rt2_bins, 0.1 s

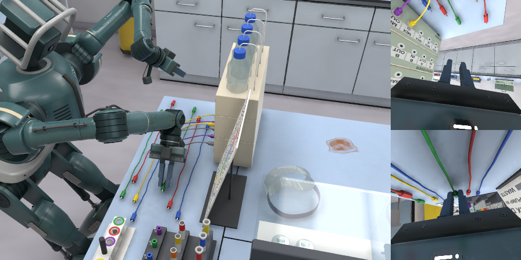R 453 -92 30, 2 -70 -71, 100 2 1, 12. L 406 300 200, 44 56 -70, -78 62 1, 19. Base. Camera 770 -1015 1048, -17 75 -64, 97 23 0

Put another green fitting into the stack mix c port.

0 130 123 138 127 128 134 255 128 122 127 128 128 128 211 128 128 128
